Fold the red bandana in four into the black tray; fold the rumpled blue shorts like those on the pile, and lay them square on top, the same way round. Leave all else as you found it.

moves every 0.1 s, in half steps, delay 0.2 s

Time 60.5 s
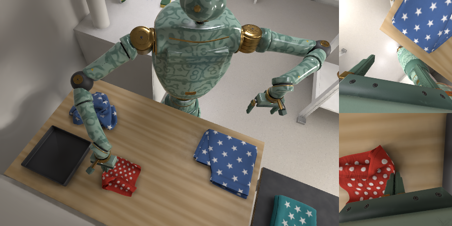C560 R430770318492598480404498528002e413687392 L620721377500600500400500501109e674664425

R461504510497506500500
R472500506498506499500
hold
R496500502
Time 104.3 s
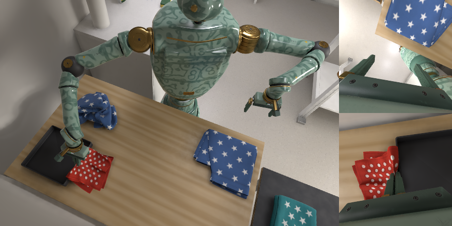C560 R398760323487594468405496530002e402680407 L617720376500600500402500520108e672664423

R459500516496504502500
R458502518497504500500
R458504518497504500500
R458504518497502500500
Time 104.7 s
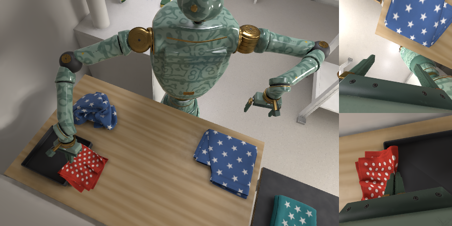C560 R389760326485593466406497533002e401678411 L617720376500600500402500520108e672664423

R458506518497502500500
R459508516497504500500
R459508516496504502500
R459506516496502502500
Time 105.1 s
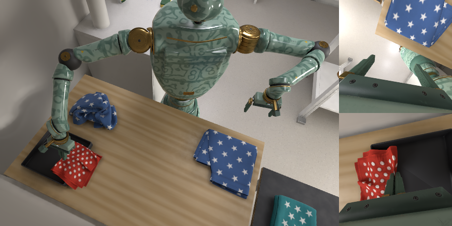C560 R380761330485592464406498535002e400677413 L617720376500600500402500520108e672664423

R461506517496502499500
R461508517496502499500
R460508519496502502500
R460510519
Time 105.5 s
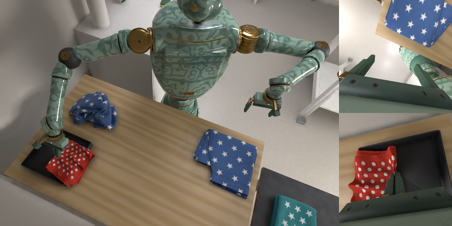C560 R372763334484591462407499537002e400677414 L617720376500600500402500520108e672664423

R460510519497504500500
R461510517
R461512517496502502500
R464514517496502502500
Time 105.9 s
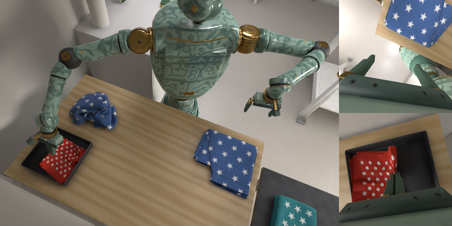C560 R363765337483590460408499538002e400678415 L617720376500600500402500520108e672664423

R469514516497502500500
R473514515
R479510511
R487508507
